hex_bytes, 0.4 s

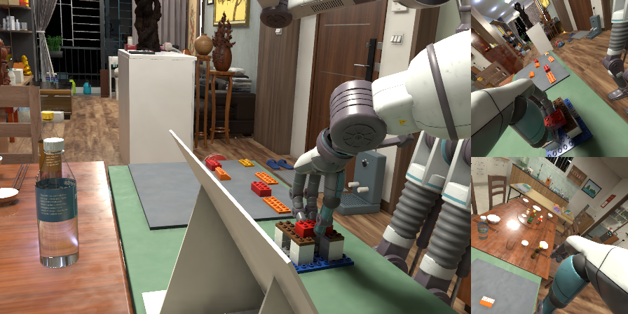R -94 -115 1280, 0 100 0, -98 0 -18, 119, tips 21 -14 152, 30 130 154, 6 130 155. L 161 322 801, -2 100 2, 35 3 -94, 25, tips 22 -35 153, 34 -81 154, 10 -80 154. Camera 398, 1 25 97, 100 -5 0

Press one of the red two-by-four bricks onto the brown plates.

8027FF8008008008000008008008008008008008008008007FF8017DA800800800C517DC96A87581875083181673C84E
